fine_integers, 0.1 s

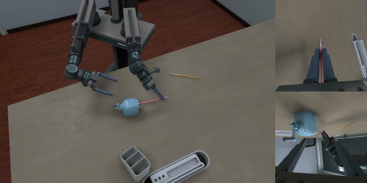R 560 311 132, -26 88 -40, -96 -21 18, 79. L 469 580 67, 10 73 -67, 62 48 62, 7. Camera 1070 695 958, -53 -24 -81, -42 91 0
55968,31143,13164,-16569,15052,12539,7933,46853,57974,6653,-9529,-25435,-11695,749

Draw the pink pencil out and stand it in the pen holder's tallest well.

55914,33748,15016,-17142,13422,13590,7933,46842,58003,6729,-9520,-25393,-11692,0
